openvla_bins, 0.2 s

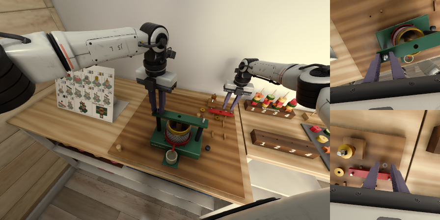R 380 -17 726, 0 71 71, 95 21 -21, 32. L -29 -2 492, 0 71 71, 88 33 -33, 25. Base. Head -14 45. Camera 549, 0 -71 -71

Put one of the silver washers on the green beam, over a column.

128 131 131 128 128 128 64 127 123 123 128 121 121 51 128 128 128 128 128
